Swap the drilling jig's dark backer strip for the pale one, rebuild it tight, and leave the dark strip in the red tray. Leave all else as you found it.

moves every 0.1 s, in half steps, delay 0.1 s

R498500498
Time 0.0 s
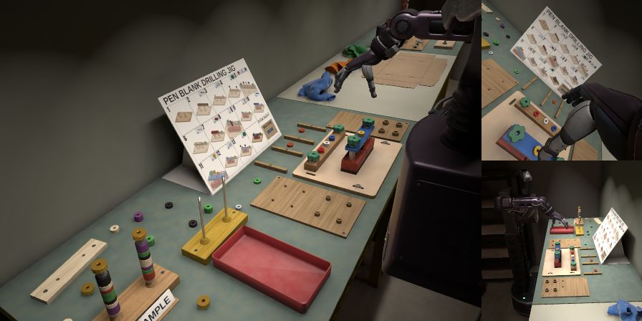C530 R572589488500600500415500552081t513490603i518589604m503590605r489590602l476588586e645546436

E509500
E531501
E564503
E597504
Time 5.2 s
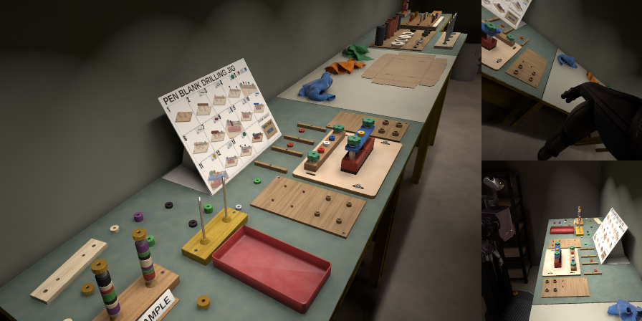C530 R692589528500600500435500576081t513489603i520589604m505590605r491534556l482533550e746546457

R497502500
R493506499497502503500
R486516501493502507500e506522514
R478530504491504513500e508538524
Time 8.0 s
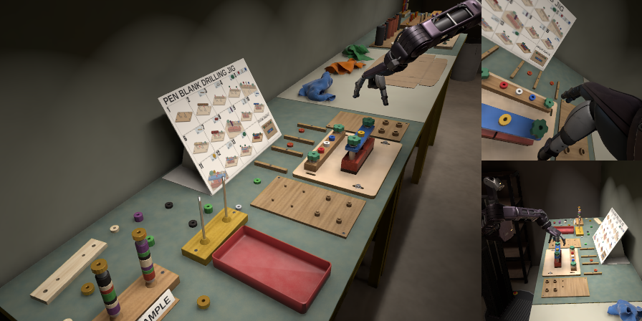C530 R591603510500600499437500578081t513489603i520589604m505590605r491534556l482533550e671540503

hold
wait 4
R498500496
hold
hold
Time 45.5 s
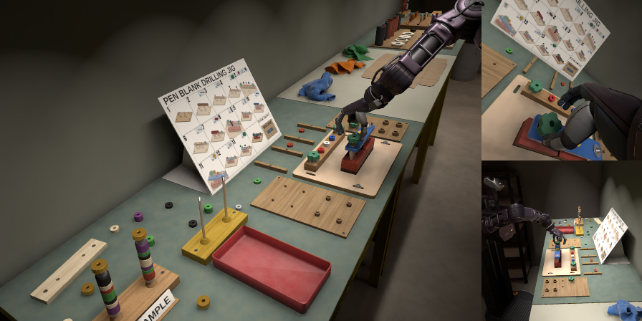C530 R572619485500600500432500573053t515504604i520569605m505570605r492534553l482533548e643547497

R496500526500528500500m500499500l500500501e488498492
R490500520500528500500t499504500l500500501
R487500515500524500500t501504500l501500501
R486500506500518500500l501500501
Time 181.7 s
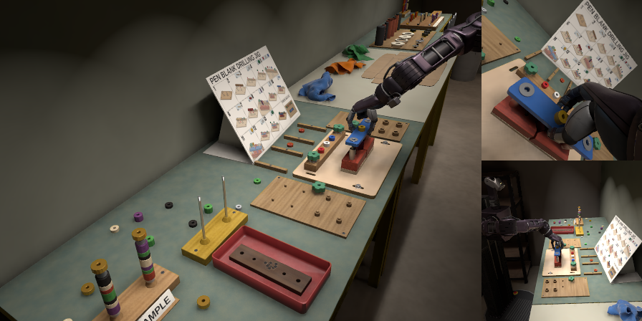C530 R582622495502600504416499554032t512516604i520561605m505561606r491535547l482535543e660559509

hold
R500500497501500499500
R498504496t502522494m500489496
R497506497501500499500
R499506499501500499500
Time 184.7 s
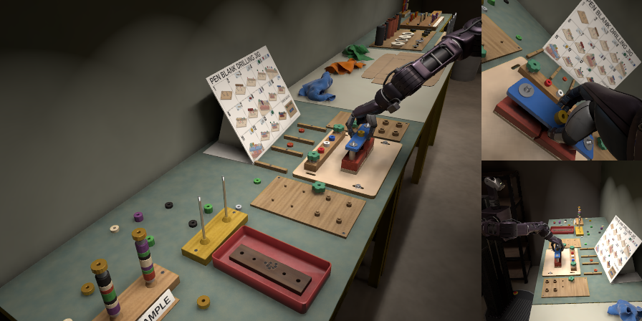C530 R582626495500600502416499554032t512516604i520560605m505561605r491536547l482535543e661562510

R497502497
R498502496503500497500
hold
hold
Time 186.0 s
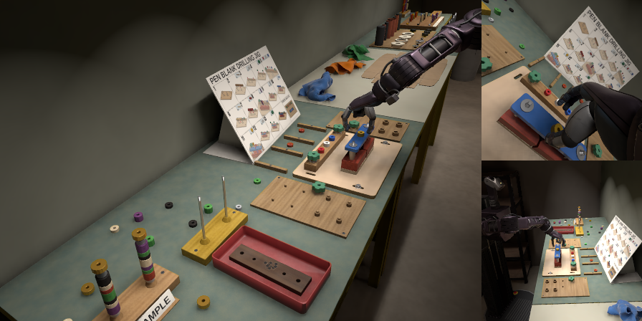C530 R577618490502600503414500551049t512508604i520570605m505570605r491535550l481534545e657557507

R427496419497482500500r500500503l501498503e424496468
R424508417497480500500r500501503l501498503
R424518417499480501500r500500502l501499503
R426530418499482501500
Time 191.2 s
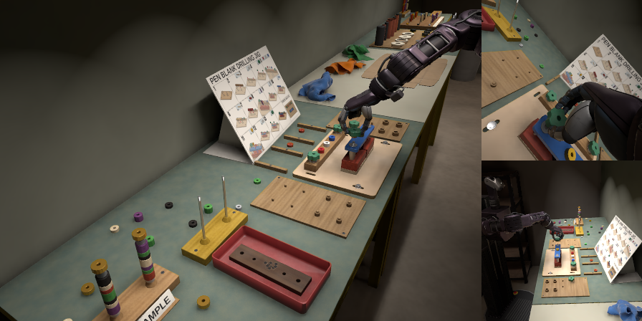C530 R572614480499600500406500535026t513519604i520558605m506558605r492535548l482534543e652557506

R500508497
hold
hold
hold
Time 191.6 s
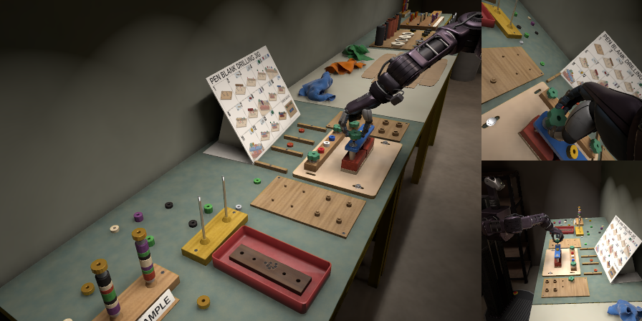C530 R573616480500600500406500535026t513519604i520558605m506558605r492535548l482534543e652558506

R499500499501502499500
R496502499500502497500
R497504497
R498506496
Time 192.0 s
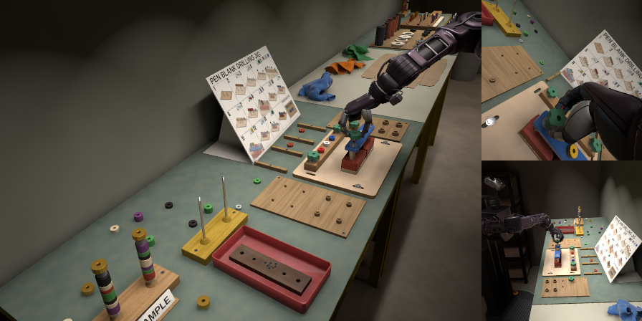C530 R573617481501600500407501535026t513519604i520558605m506558605r492535548l482534543e652558506

R500508497
R500508497
R500510497
R500510497e500498500
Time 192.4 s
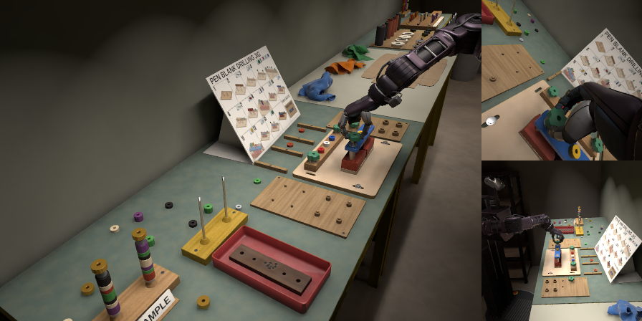C530 R573618481501600500406501535026t513519604i520558605m506558605r492535548l482534543e652559506

hold
R500502497
R500500497
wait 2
R500500497500506500500
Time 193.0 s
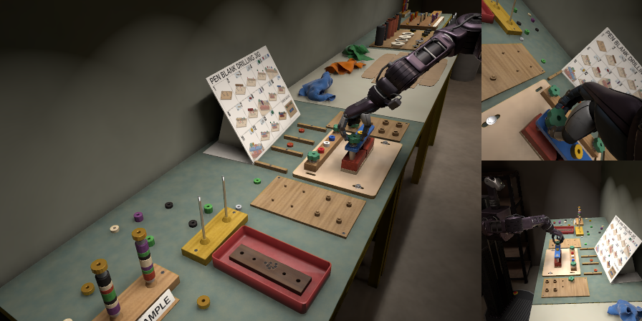C530 R573620481501600500406501535026t513519604i520558605m506558605r492535548l482534543e651559506

R501500496501512501500
R501500496501516501500
R501500496501520501500
R503500497500534500500
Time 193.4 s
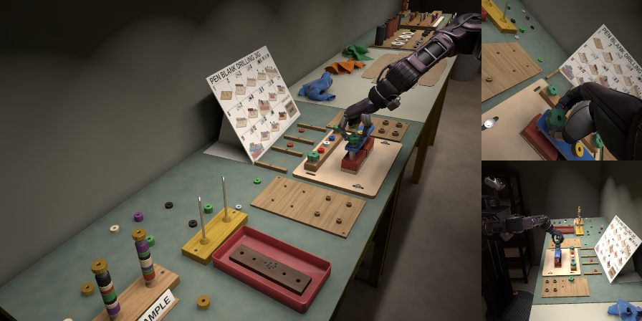C530 R573620481500600500409500542026t512519604i520558605m506558605r492535548l482534543e650559506

R501500496500550500500e464478477
R501502496500576500500e436442449
R501502496501600499500e414412416
R501502496501612499500e406408392
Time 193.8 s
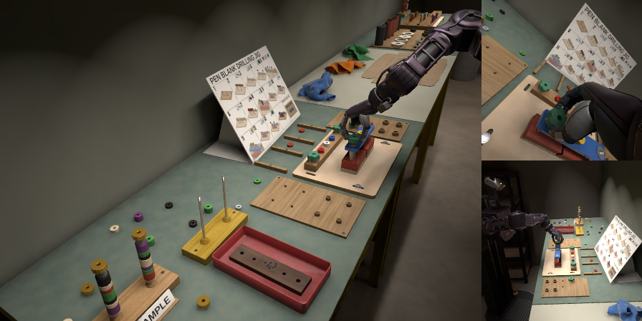C530 R573620481500600500423500564026t512520604i521558605m506559605r492535548l482534543e643554501

R501500496501612499500e415428386
R500500497501594501500t504514497i498491498r500501499l500501500
R500500497501570501500
R500500497500538500500
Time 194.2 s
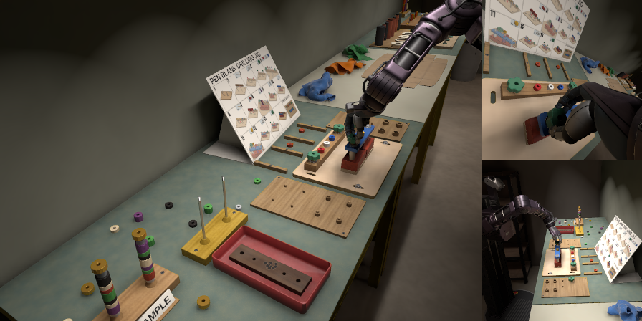C530 R573620481500600500492500600026t512520604i521558605m506559605r492535547l482535543e627541482

R498500496500516500500
R498500496
hold
hold
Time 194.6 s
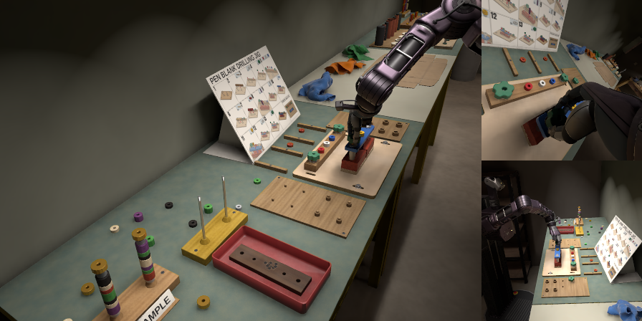C530 R573620481500600501510499599026t513519604i520558605m506558605r492536547l482535543e624542480

R500500497t501508499i499496499m500496499
R500500500t500499500i500499500m500499500
R500498508t500498500i500502500m500502500
R501498517t500496500i500504500m500504500
R495498517500496500500t500491500i500512500m500512500r500500501l500500501
R487500518500490500500t501493500i500510500m500510500r500498505l500500503
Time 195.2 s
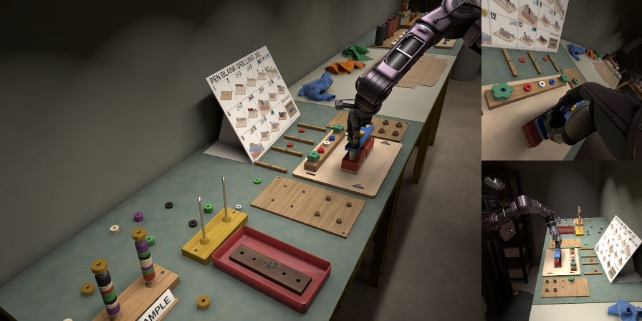C530 R573619482500600500510500600034t512513605i520560605m506560605r492536547l482535543e625542481

R478500521500484500500t501496500r500499504l500499503
R477500525500482500500l501498505
R483500530500480500500t503503500r500500502l501498503e507500510
R494500533500480500500t503506500e516494512
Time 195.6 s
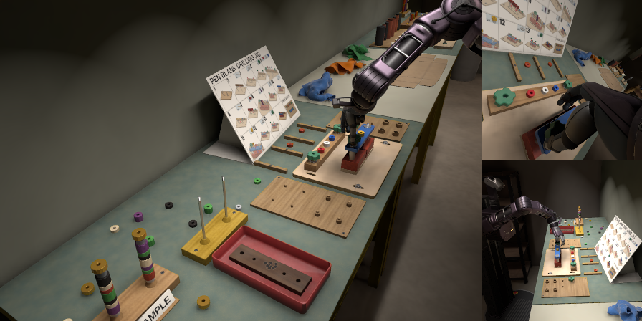C530 R570620486500600500500500600056t511501604i520570605m506570605r492534551l482534547e626543483

R508498529501478501500t501509500r500500502l500500502
R521500522501478501500t498510500r500500502
R530500512501478499500t494511500
R532500497501478499500t492507500r500500502e534494526
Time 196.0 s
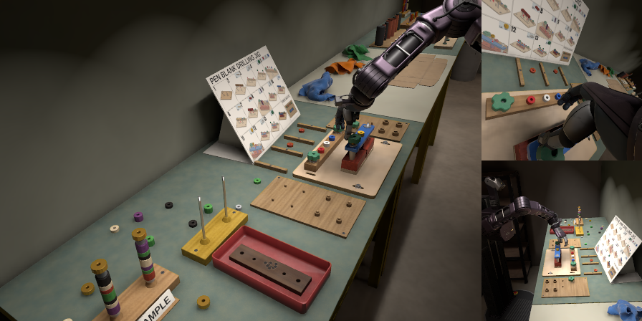C530 R569620491500600500488500599054t521503604i520570605m506570605r492534553l482533549e630542486

R529500480500476500500t488502500
R520502467500476500500t488496500
R505502459500476500500t490491500
R490502458500478500500t494488501
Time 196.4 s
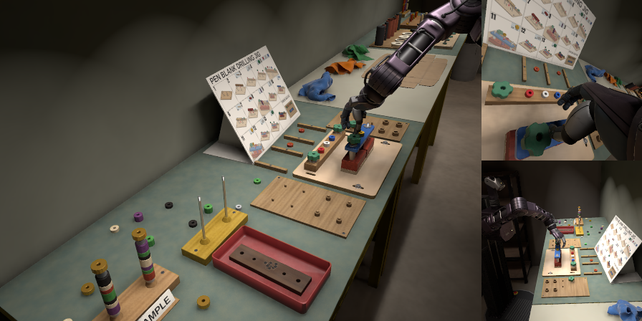C530 R574619490500600500471500596038t512520603i520570605m506570605r492534555l482533550e635541489

R474500466500478500500t499488501
R466500475500478500500t503489501
R461500486500478500500t507493501
R460500499500478500500t510497501e493520507
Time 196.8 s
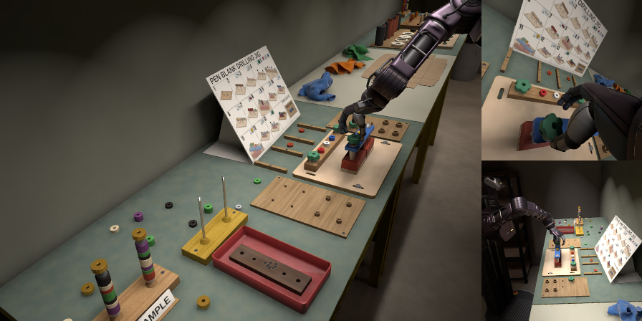C530 R571620484500600500457500590052t503506603i520570605m506570605r492534555l482533550e634541489

R467500513500478500500t511502501e505528521
R477500525500478500500t509507501e514526526
R491500530500478500500t505509500e524526533
R504500528500478500500t500511500e533528538
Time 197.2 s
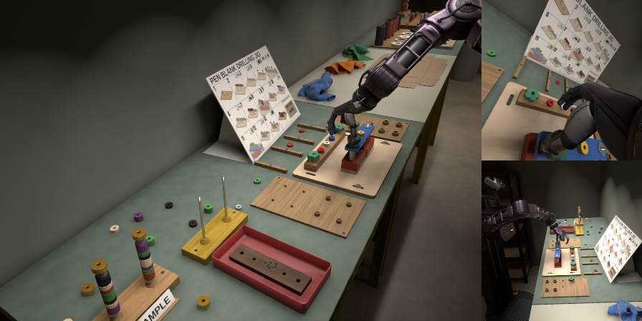C530 R565620485500600500445500584059t514498604i520570605m506570605r492534555l482533550e634546491

R519500523500478500500t496512500
R530500514500478500500t492509500
R535502500501478501500t488504501
R532502483500478500500t487496501
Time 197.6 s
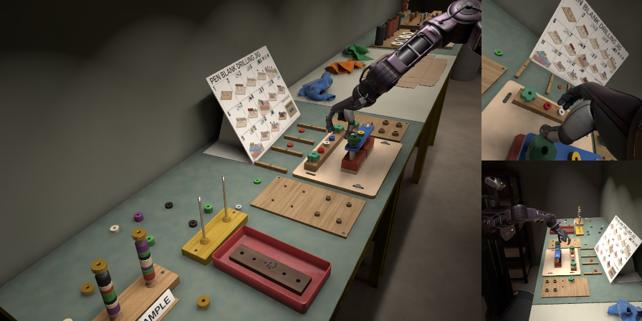C530 R566619490500600500432500574041t524516603i520570605m506570605r492534555l482533550e641549498

R523504467500476500500t489490501
R511504458500476500500t493486501
R495502455500476500500t497485501
R481500458500478500500t502487500
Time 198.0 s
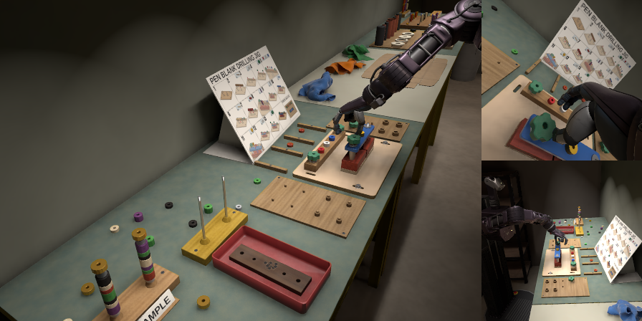C530 R571620486500600500422500562042t506516604i520570605m506570605r492534555l482533550e645549500

R470500467500478500500t506491500
R464500480500478500500t509497500
R463500496500478500500t510502501
R466500510500480500500t508506501e491504498
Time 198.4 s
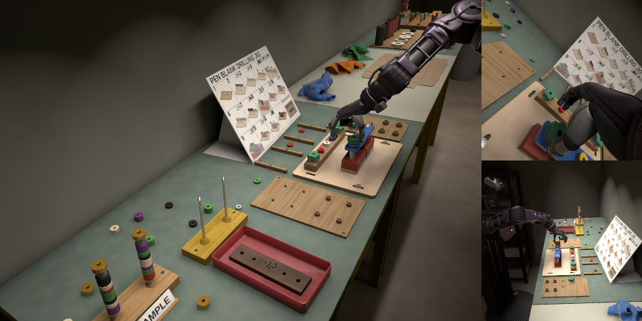C530 R566620480500600500413500549058t507499604i520570605m506570605r492534555l482533550e642550499

R477500522500480500500t503508501
R488500527500478500500t499510500
R505500529500478500500t495511500
R519502526500478500500t490509500
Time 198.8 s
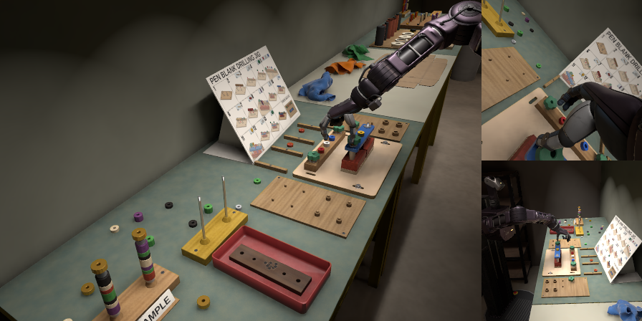C530 R561620483500600500407500536055t523503604i520570605m506570605r492534555l482533550e642551499

R530502517500478500500t488503500
R537504501500478500500t487496501
R536504484500478500500t489490501
R530502470500478500500t494486501
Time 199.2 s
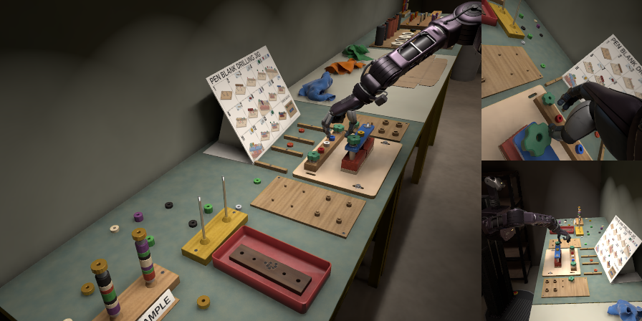C530 R564620486500600500403500524037t516521603i520570605m506570605r492534555l482533550e648552503

R515500460500476500500t499486500e506494500
R504500455500476500500t503489500
R488500457500478500500t505493500
R477500466500480500500t508497501
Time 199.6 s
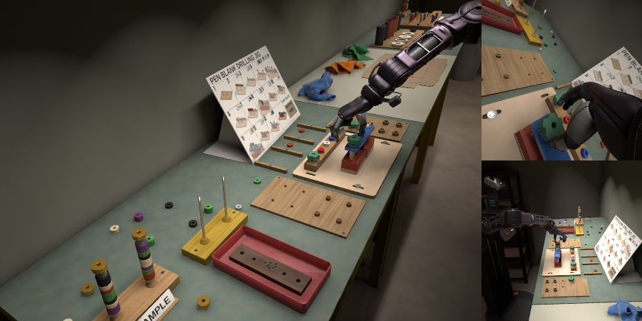C530 R569620481500600500400500506052t504505603i520570605m506570605r492534555l482533550e650551503

R468500479500480500500t509501501
R464500492500478500500t507505501
R468500506500478500500t504509501
R475500518500478500500t499511500
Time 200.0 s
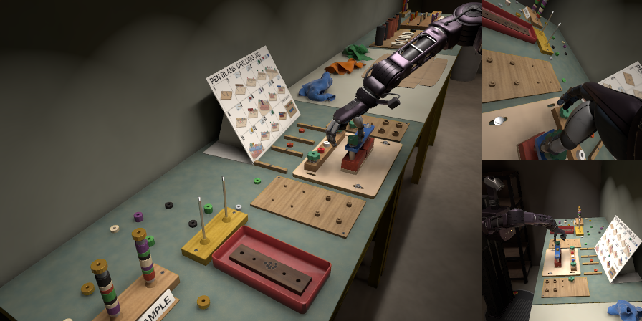C530 R564620476500600500400500492060t516498604i520570605m506570605r492534555l482533550e645553502

R488500527500478500500t495513500
R501500534501478501500t493510500
R517502529500478500500t490504500
R531504520500478500500t489497501
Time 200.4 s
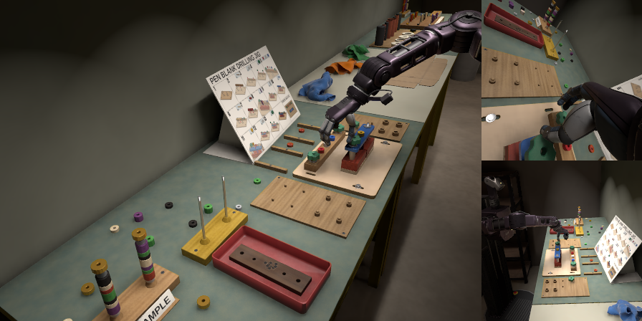C530 R561620479500600500403500477042t523515604i520570605m506570605r492534555l482533550e645558503

R538504506500478500500t487491501
R542504490500478500500t490486501
R534504475500478500500t496483501
R524502462501478499500t502486500e506502503
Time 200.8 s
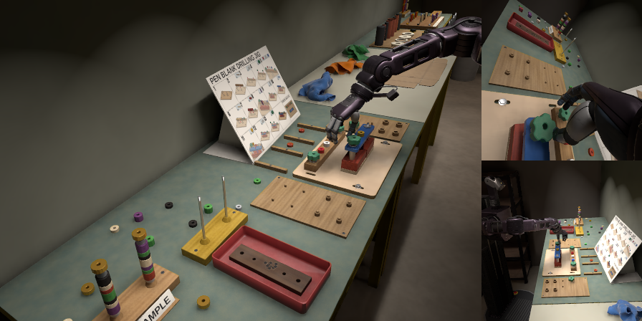C530 R566620482500600500406500465038t508519603i520570605m506570605r492534555l482533550e651562507

R510500457500478497500t506490500e491502498
R497500459499478499500t509495500e483506495
R489500468500482500500t510500501e479510494
R488500475500488500500t508505501
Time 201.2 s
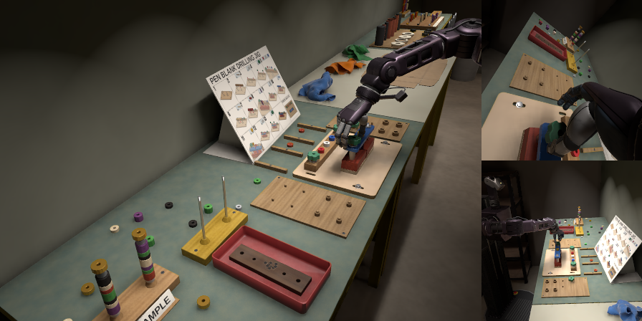C530 R570621475500600500414500449058t506499603i520570605m506570605r492534555l482533550e650563507

R496500478500494500500t505508501
R512500481t502509500
R531498502t501509500
R541498527t498505500
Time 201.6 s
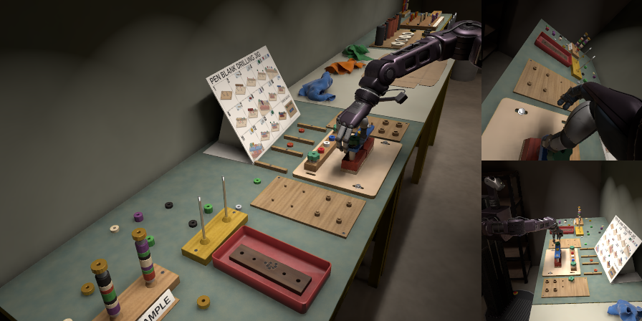C530 R569621470500600500417500444053t515505604i520570605m506570605r492534555l482533550e649563506

R522498547
R498500552t498500500
R487500534
R492500512
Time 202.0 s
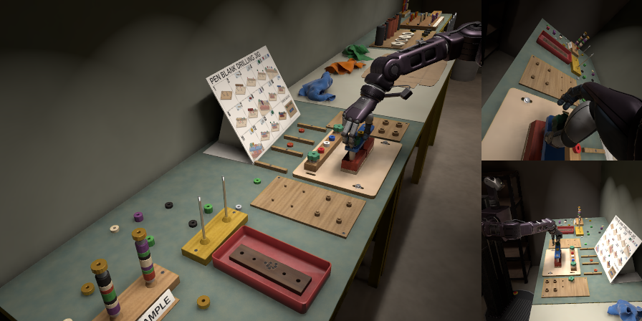C530 R574621479500600500417500444048t513509604i520570605m506570605r492534555l482533550e655566509

Rt499500500
hold
hold
R499498499500494500500t500512500i500488500m500488500
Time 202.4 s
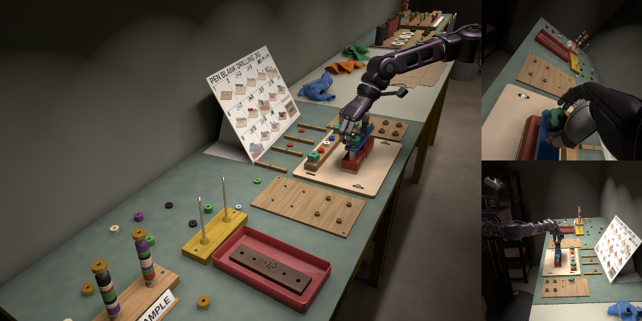C530 R573621480500600500417500444049t513509604i520570605m506570605r492534555l482533550e655566509

R497498497500490500500
Rt500512500i499488500m500488500
R500500497t500503500i499499500
Rt500503499i499496499m500498499
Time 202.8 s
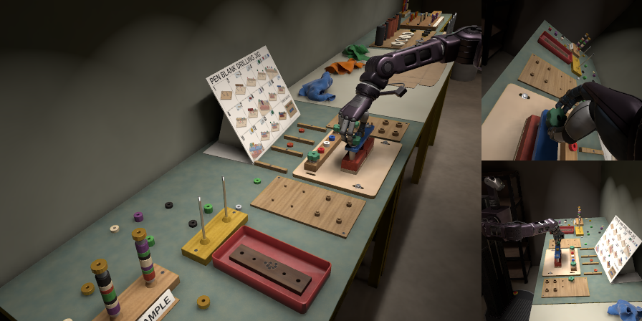C530 R573621481500600500420500441029t513518605i520561606m506559606r492534555l482533550e654567509

R501500499500502500500t501514496i499491497m499494497r500500498l500500498
R500500497500518500500t502518495i499489497m499493496e507478498
R500500497500538500500t502516496r500500498l501500498
R500498497503558500500t503517496i499488498m500493498r500500498l501500498
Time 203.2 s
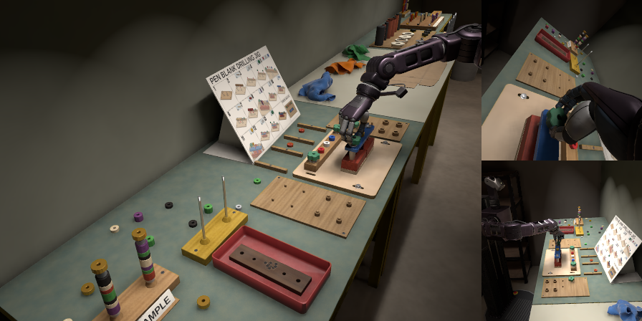C530 R573621481500600500415500447026t512520604i520560605m505557604r492534554l482533548e655566509

R500498497501572499500r500500498
R501500496500580500500t503518495i498487497m500492498r500500498l500500498e498456487
R501500496499584501500r500500498l500500498
R500500497499588501500t504522493i497485496m500490497r500500498
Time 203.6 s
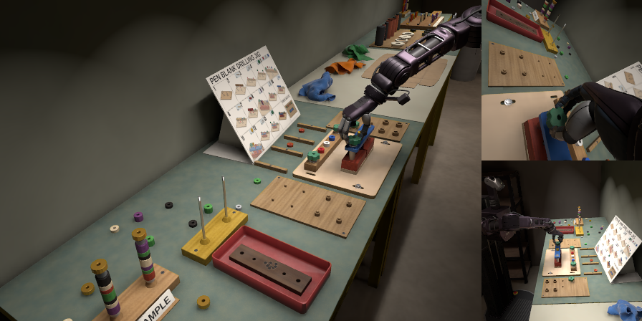C530 R573621481501600501401501487026t511520604i521560606m505557605r492534551l483533547e655555506

R500500497500594500500t505524492i498483495m500489496r500500498l500500498
R500500497500596500500r500500498
R498500496500598500500l500501498e435488467
R500500494500598500500r499501498e424458444
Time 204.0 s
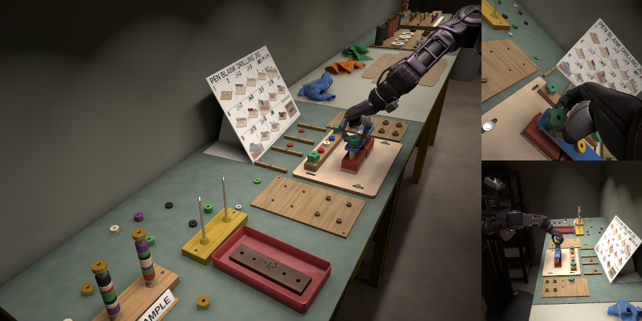C530 R573621481500600500416500554025t511520604i521559606m506556605r492534549l482533544e649554504

R500500494501598499500e417432419
R498498496501598499500t506523493i497485496m499491497l500501499e420434407
R500498497501598499500t507522493i497486496r500501499e427452408
R500498497500588500500t507521494m499492497
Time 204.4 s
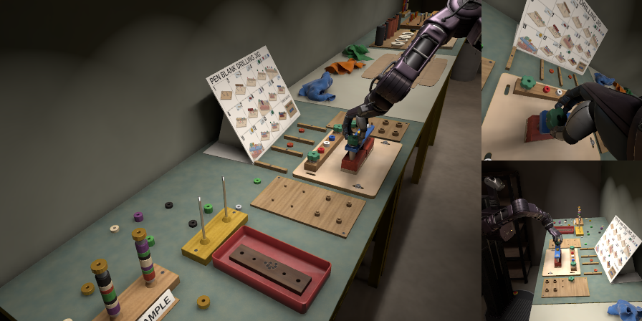C530 R573621481500600500467500594025t510520604i521559605m505556605r491535547l482535543e633543490

R500500497500572500500t507520494i497487496r500501500
R498500496500548500500t507519494m500493497e471508476
R498498496500526500500t507519495i498488497
Rt507520494
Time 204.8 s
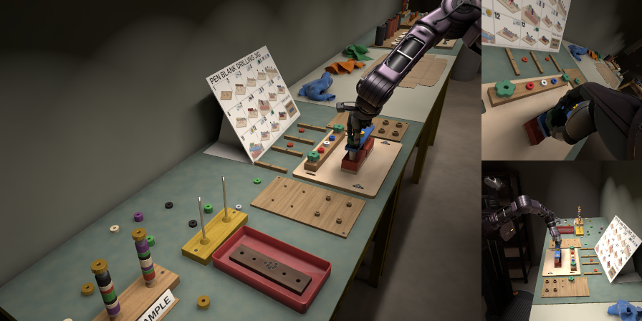C530 R573621481499600501510499600025t510520604i520559605m505556605r491536547l482535542e624542480

Rt508522493i498486496m500492497
hold
Rt508523493m500491497
R500500497499510499500e494498489
R500500497499520499500e488496481
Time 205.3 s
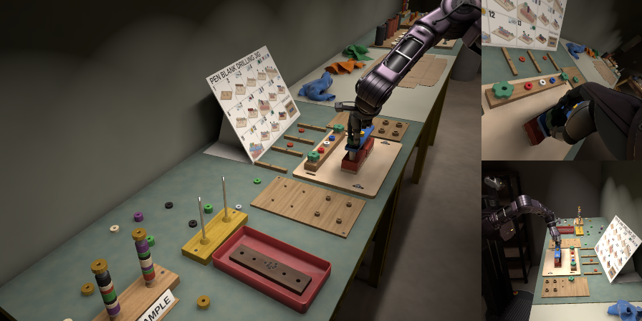C530 R573621481499600501512499599025t510520604i520559606m505556605r491536547l482535542e624542479

R498498496499526499500e485496475
R497500497500526500500e485496475
R498500496500518500500t509522493m499492497
hold
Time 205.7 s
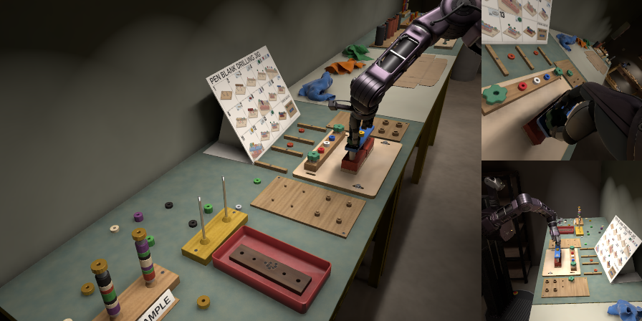C530 R573621481500600501528500596025t510520604i520559605m505556605r491536547l482535542e621541475

hold
Rt508517495i498489497m500494497
Rt503507499i499496499m500498499
Rt500499500i500501500m500501500
R499498499500502500500t500497500i500503500m500503500
Rt500495500i500504500m500504500
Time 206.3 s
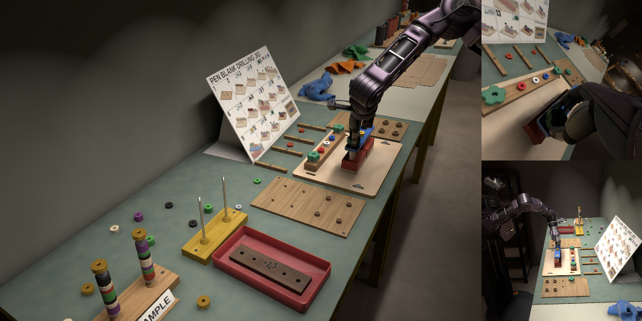C530 R573621480500600500529500596027t511519604i520560606m505557605r491536547l482535542e621541474

R500500497t502488500i500511500m500513500r500498502l500500502
Ri500508500m500511500r500498505l500499503
Rt502494500i500504500m501507500r500498505l501498505
Rt501500500r500500503l500499503
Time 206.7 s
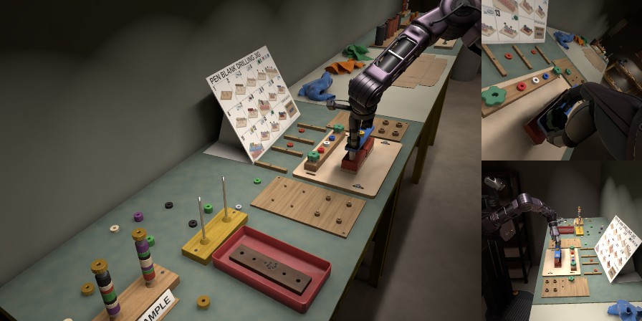C530 R573621480500600500530500595044t511511604i520568606m505566605r492535548l482535543e621541474

Rr500500502l501498503
R501498499500498500500r500500502l500499502
R501500499500482500500e509500514
R501500499500458500500r500500502l500500501e523504534
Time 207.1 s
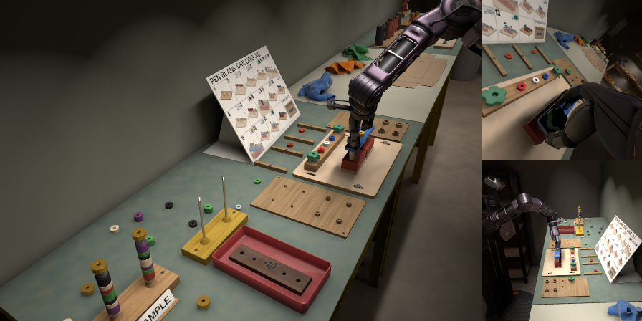C530 R573621480500600500530500595049t512509604i520570606m506570605r492534553l482533548e621541474

R501500499500430500500l500500501e539502549
R500498500500408500500
R500498497500396500500
R501498496500392500500e572510569
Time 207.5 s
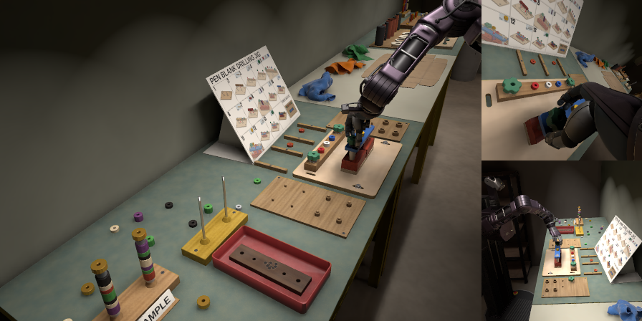C530 R573621481500600500486500599048t512509604i520570606m506570605r492534555l482532549e628541483

R500500497500392500500e583536584
R500500500500396500500
R501500501500412500500
R501498499500432500500
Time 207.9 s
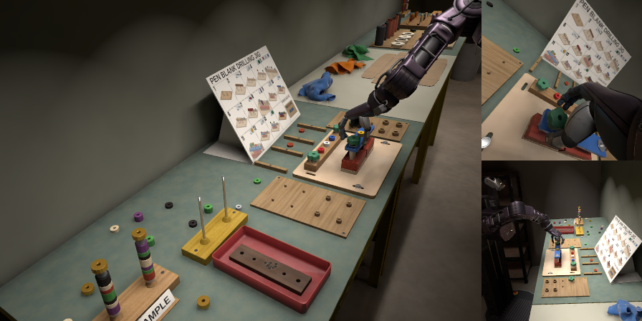C530 R573621480500600500423500564048t512509604i520570606m506570605r492534555l482532550e642545497

R500498497500462500500
R499498499500486500500
hold
R499500499
